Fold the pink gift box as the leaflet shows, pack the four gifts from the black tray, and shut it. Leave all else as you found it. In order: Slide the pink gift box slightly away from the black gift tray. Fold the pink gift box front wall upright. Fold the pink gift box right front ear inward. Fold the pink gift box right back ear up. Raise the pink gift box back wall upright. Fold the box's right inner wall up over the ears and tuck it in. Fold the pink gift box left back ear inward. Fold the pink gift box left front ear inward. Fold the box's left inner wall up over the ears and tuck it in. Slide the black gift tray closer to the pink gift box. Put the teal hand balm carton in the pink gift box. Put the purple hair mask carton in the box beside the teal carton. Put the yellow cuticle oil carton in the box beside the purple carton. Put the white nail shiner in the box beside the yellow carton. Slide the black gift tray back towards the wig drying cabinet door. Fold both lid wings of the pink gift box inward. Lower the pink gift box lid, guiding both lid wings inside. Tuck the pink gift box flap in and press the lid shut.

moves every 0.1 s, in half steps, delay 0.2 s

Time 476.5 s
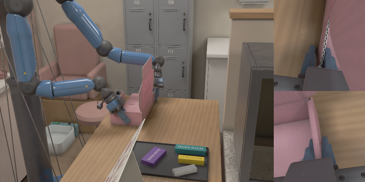C522 R481674588558580485476500403013e368621583 L514677653485585449403498525018e446606686

L477490501508464509500
L483496498508464509500
L486498496509464508500
L486500493509464508500
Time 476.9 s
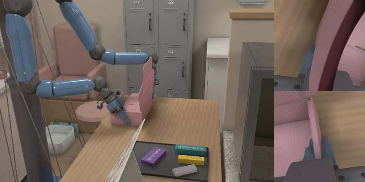C522 R481674588558581486476500403013e369620583 L509674654493587451400491499019e435612687

L484502490508464506500
L485500489509464505500
L488500489508464504500
L490502488508462504500
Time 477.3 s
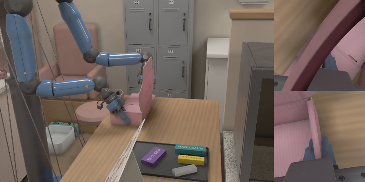C522 R481674588558581486476500403013e369621583 L505673653501590456405487471019e426616686

L489502486508462504500
L490502485507464502500
L492502484507464502505
L491502479505464503500
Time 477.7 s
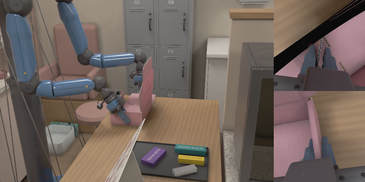C522 R481674588558580486476500403013e369621583 L502673651511593464418488444019e418618685

L492502478504462502509
L492502478506462501500
L492502475506462501511
L495502468504462499500
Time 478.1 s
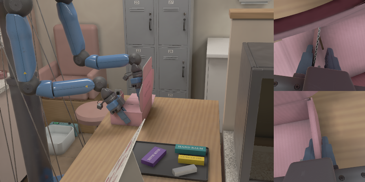C522 R481674588558580486476500403013e369621583 L500673647519594473437490423028e412619684

L495504460505464496518
L497504446506468492500
L502504436507472489505
L517502432501482486500
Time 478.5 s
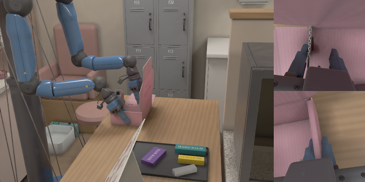C522 R481674588558580486476500403013e369621583 L498673640527595484462495408053e410619683

L529502435499494486500
L524502460498500491500
L510500487499500496500
hold
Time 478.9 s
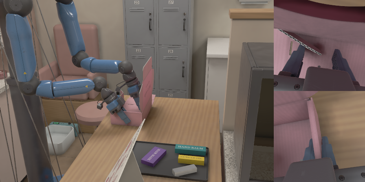C522 R481674588558580486476500403013e369621583 L500674626538592490475500403058e413618678

hold
hold
L500498500498500501460
L483468504498500501460
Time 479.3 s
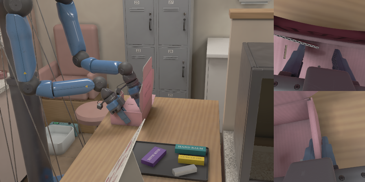C522 R481674588558580486476500403013e369621583 L501673625540591490475500403058e413618677

L466438510500500500460
L463438512501500502460
L464454516503500503460
L456474538502500506500
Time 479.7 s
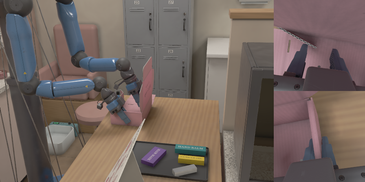C522 R481674588558580486476500403013e369621583 L497666626540591489476500403041e410619679

L445488559503500510500
L438494569503500513500
L439496571503500513500
L441498570504500515500
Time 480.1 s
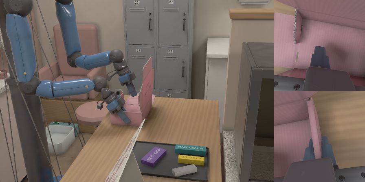C522 R481674588558580486476500403013e369621583 L486659634536593491476500403000e402620685

L439498568504500515500
L439500568503500513500
L442506565503500513500
L462520545503500510500
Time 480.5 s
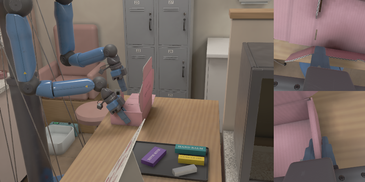C522 R481674588558580486476500403013e369621583 L472658650526596493475500403000e390620693

L483538524504500507500
L496562511502500506500
L509572508502500506500
L535550515
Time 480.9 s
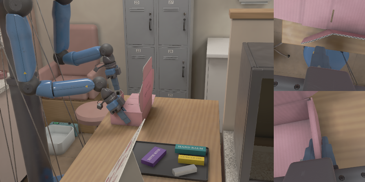C522 R481674588558580486476500403013e369621583 L463662660519598495475500403000e381619696

L562520522
L568504517501500502500
L567498502502500506500
L563496479502500509500
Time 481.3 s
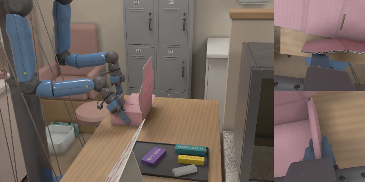C522 R481674588558580486476500403013e369621583 L470672664517598495475500403000e385620693

L558498457503500510500
L542498437503500510500
L521498428503500513500
L498500429504500515500
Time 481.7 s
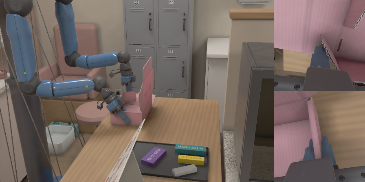C522 R481674588558580486476500403013e369621583 L483672660511599497475500403000e402620687

L481500436504500517500
L460502448505500519500
L449502459504500517500
L464502478
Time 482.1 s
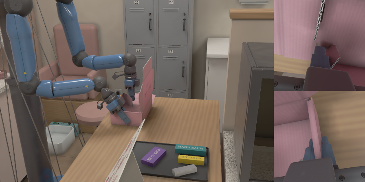C522 R481674588558580486476500403013e369621583 L483672645500600500475500403000e413619681

hold
hold
L503502500
hold
